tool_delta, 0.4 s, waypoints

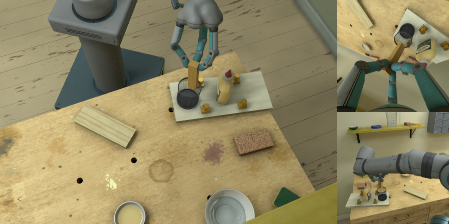R 96 761 495, -3 82 -56, 99 11 11, 17, tips 0 -23 178, 6 3 170, -22 11 178. Camera 1003, 2 91 41, 100 -2 0

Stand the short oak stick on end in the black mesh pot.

R522504533500500500485t501514493i500500500m510484492
